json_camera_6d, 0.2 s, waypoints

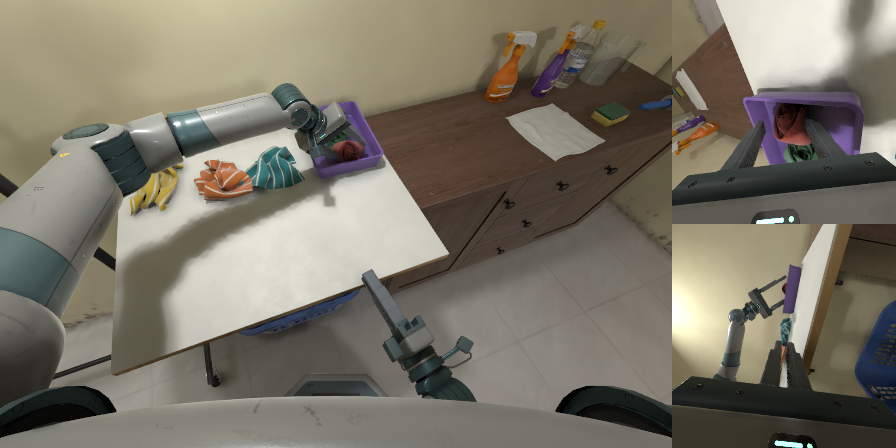R 70 115 622, -46 -74 49, 0 55 83, 10. L 38 -208 830, 51 13 85, -79 46 40, 72. Base. Head 0 56. Camera 1447, 0 -56 -83
{"right": {"position": [0.070, 0.115, 0.622], "rotation": [0.886, -0.388, 0.255, 0.002, 0.552, 0.834], "gripper": 0.010}, "left": {"position": [0.038, -0.208, 0.830], "rotation": [0.341, 0.877, -0.339, -0.789, 0.462, 0.404], "gripper": 0.072}, "base": [0.000, 0.000, 0.000], "head": [0.000, 0.977]}

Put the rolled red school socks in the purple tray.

{"right": {"position": [0.070, 0.115, 0.622], "rotation": [0.888, -0.385, 0.250, 0.006, 0.555, 0.832], "gripper": 0.010}, "left": {"position": [0.032, -0.208, 0.828], "rotation": [0.319, 0.889, -0.329, -0.846, 0.423, 0.323], "gripper": 0.081}, "base": [0.000, 0.000, -0.001], "head": [0.001, 0.977]}
